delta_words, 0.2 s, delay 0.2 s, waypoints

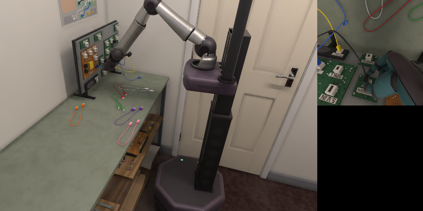R -317 626 1515, -60 6 80, 3 100 -6, 5, tips 16 33 124, 18 59 125, 7 46 62, -10 43 56, -22 42 51. Base. Camera 1667, 4 53 85, 100 -7 0

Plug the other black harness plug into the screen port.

R left 5 up 1 away 2 tipaway 0 close 5t501527489i502475489m500500500r500499500l500500500 B500500500
